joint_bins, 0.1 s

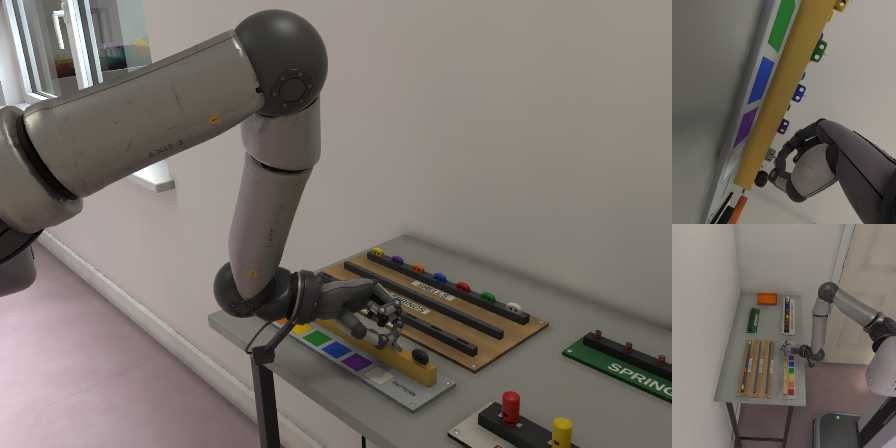R joints 116 23 15 127 19 88 -88, 472 -243 826, 36 -81 -47, 93 36 9, 0, tips 15 33 90, 16 44 91, 5 37 56, -8 35 50. Torso joints 717. Base. Camera 8 -771 1265, 54 75 -38, 80 -60 -5

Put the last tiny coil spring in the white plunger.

128 128 128 128 128 128 128 0 128 128 128 128 128 128 128 128 128 128 128 128 128 128 128 128
